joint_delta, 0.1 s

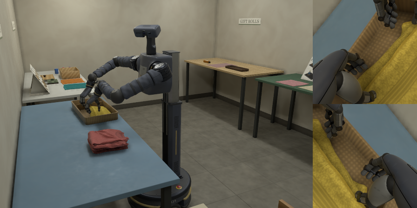R joints 72 80 -92 111 76 -44 16, 463 -347 68, -16 1 -99, 92 36 -14, 37, tips 15 21 124, 22 73 126, 4 73 126, -13 73 122, -28 75 110. L joints 65 -4 -86 87 40 -80 69, 450 -185 64, -16 -1 -99, -91 38 14, 52, tips 15 -13 125, 21 -81 125, 4 -81 125, -12 -81 122, -28 -82 109. Torso joints 693. Base. Camera 836 1815 724, -39 -87 -30, -91 42 -1

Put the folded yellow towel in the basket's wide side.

R500502500533442474623514t501492500i500508500m500507499r500507500l500508500 L523518498483551522472499t500500500i500500500m500500500r500500500l500500500
